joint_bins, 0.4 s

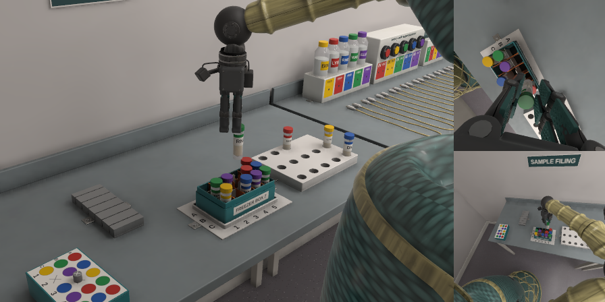R joints 136 25 48 101 -51 -70 -6, 724 -72 207, 0 0 -100, 85 -53 0, 27. Torso joints 558. Base. Camera -213 491 669, 77 -46 -44, -50 -87 3

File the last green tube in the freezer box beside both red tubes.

128 127 128 128 128 128 128 49 128 128 128 128
